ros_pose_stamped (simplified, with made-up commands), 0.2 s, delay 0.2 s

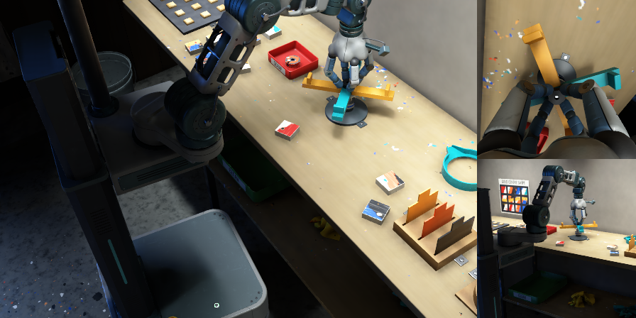R 574 -82 932, 0 0 -100, -96 26 0, 25, tips 0 -21 158, 22 0 158, 0 22 159, -22 0 158. Base. Camera -104 -1188 1961, 21 67 -71, 92 -38 -9
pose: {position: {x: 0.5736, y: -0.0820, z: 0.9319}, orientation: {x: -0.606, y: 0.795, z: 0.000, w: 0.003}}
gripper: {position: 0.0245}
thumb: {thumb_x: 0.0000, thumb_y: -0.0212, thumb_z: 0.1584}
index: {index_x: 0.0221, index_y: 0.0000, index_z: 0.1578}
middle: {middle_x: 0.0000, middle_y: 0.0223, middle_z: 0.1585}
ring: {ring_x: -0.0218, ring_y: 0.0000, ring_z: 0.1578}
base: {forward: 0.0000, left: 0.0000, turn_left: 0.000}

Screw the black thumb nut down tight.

pose: {position: {x: 0.5735, y: -0.0823, z: 0.9314}, orientation: {x: -0.229, y: 0.973, z: -0.001, w: 0.002}}
gripper: {position: 0.0078}
thumb: {thumb_x: 0.0000, thumb_y: 0.0036, thumb_z: 0.1426}
index: {index_x: -0.0127, index_y: 0.0000, index_z: 0.1340}
middle: {middle_x: 0.0000, middle_y: -0.0153, middle_z: 0.1327}
ring: {ring_x: 0.0127, ring_y: 0.0000, ring_z: 0.1341}
